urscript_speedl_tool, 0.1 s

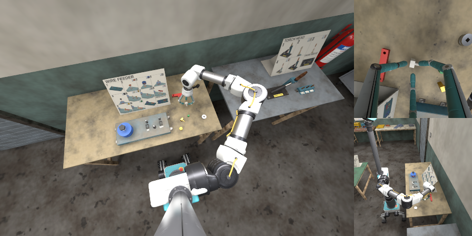R 71 926 493, 0 100 0, -7 0 -100, 38, tips 0 -25 200, 22 13 200, -22 12 199. Base. Camera 974, 0 93 36, 100 0 0

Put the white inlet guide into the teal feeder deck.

speedl(in_tool([0.001, 0.001, 0.045, 0.00, 0.00, 0.00]), a=5)
rq_move(200)
set_thumb([0.000, 0.000, 0.000])
set_index([0.000, 0.000, 0.000])
set_middle([0.000, 0.000, 0.000])
set_base([0.000, 0.000, 0.00])
